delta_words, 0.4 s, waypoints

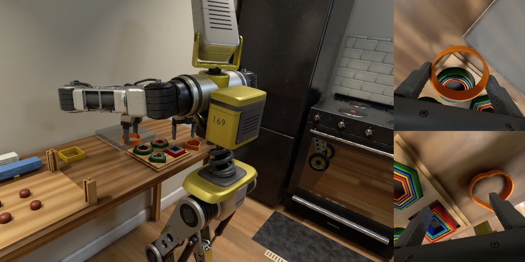R -13 519 1145, 0 100 -1, 87 1 50, 90. L -244 508 1058, 0 100 1, 18 -1 98, 84. Base. Camera 588, 4 39 92, 100 -10 0

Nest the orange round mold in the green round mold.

R right 50 down 13 away 27 tipnear 4 ccw 2 tipright 3 L right 53 down 12 near 5 ccw 1 close 4 B500500500
